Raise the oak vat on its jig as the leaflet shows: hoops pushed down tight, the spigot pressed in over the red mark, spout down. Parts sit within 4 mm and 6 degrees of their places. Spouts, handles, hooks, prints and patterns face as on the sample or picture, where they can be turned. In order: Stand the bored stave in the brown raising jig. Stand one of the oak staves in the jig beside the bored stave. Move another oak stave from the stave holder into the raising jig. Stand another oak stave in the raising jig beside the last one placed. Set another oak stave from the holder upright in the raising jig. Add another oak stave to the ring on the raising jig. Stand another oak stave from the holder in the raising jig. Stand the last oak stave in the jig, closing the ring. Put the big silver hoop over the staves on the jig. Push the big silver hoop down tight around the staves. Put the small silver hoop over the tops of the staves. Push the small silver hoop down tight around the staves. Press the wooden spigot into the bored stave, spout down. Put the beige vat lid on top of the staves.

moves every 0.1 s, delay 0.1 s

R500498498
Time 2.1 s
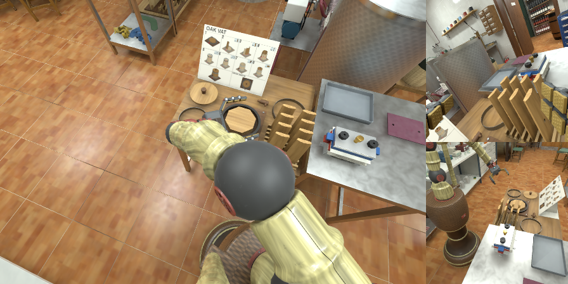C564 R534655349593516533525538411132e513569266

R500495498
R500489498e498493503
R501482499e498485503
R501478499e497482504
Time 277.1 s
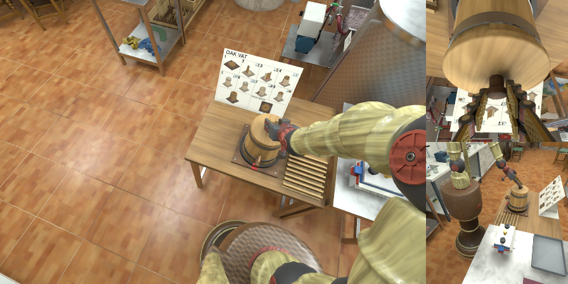C564 R562682358501574568400500501030e553540260

hold
hold
R500501499
R501501500
hold
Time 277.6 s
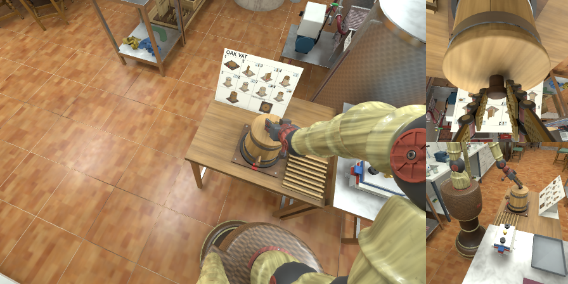C564 R562682358501574568400500502030e554540261

hold
hold
hold
R500498499501500501520
hold
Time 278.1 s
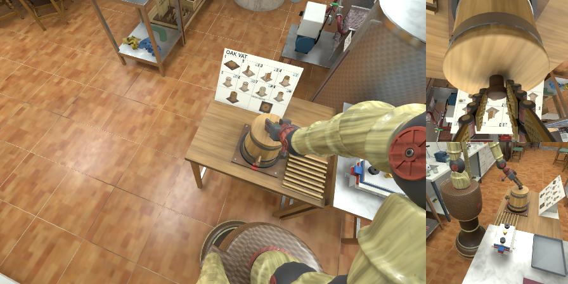C564 R563683358501574567400500502030e554540261

hold
hold
hold
hold
hold
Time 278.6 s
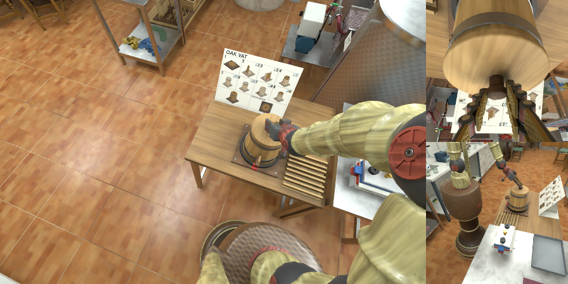C564 R563683358501574568400500502033e554540261

R500499498
R500499498500500500500
hold
R500496498
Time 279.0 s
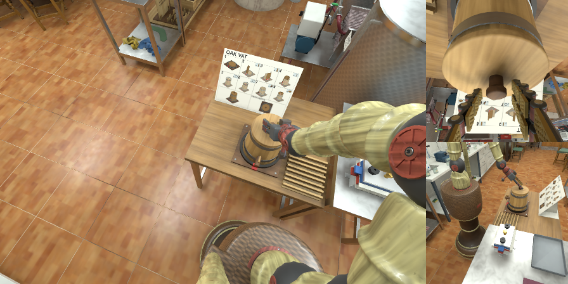C564 R562683358501574567400500502050e554540261

R500490495
R500481491
R501472488
R501465487
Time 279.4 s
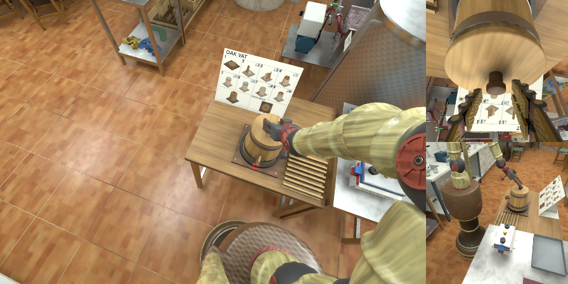C564 R562678356501574568400500502050e553536254

R501461489
R500462491
R500469493
R500478495
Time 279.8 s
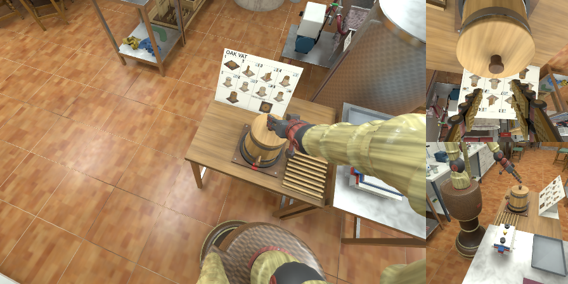C564 R562663352501574568400500502050e550529241

R500488497
hold
hold
hold
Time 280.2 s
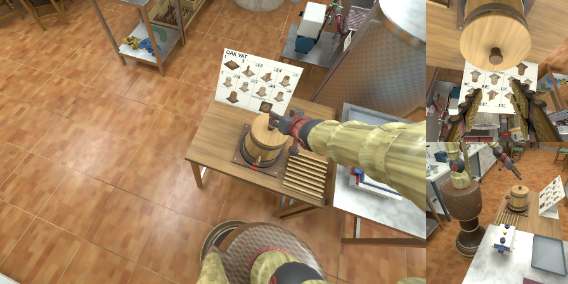C564 R562660352501574567400500502050e550528238

hold
hold
hold
hold
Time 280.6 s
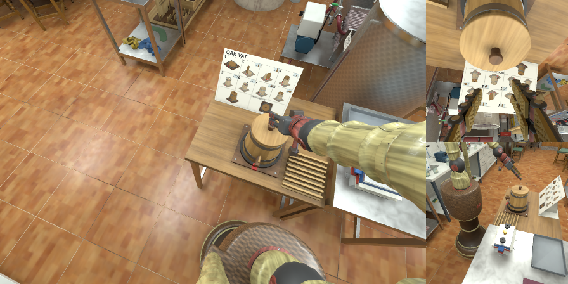C564 R562659352501574567400500502050e550528238

hold
hold
hold
hold
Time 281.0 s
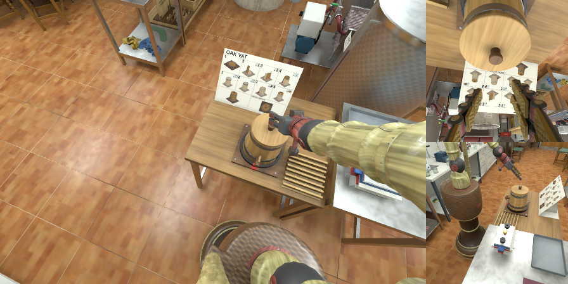C564 R562659352501574567400500502050e550528238

done
